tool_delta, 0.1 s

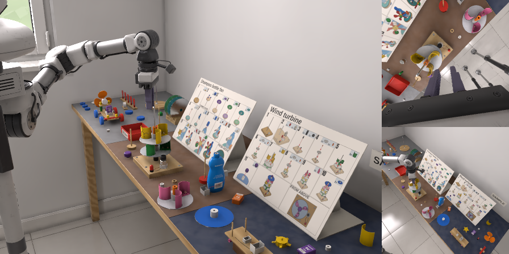R -144 426 1355, 1 100 -1, -12 -1 -99, 23. Base. Camera 698, 0 35 94, 100 0 0

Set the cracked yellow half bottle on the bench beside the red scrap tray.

R474458515501500506494 B500500500
